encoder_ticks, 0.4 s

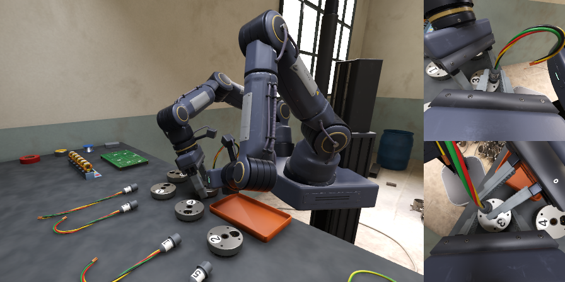R joints -30 79 28 49 -21 83 -112, 416 211 20, -41 10 -91, 25 97 0, 71. L joints -3 43 -52 117 72 88 15, 391 210 51, 27 -88 -40, -95 -30 2, 23. Torso joints 454. Camera 468 831 321, -11 -96 -25, -99 11 2
1711,2943,2363,2602,1814,2998,776,71,2014,2535,1454,3379,2868,3053,2221,23,454

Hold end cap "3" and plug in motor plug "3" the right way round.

1711,2944,2363,2600,1815,3000,777,62,2016,2543,1458,3377,2873,3044,2219,0,453
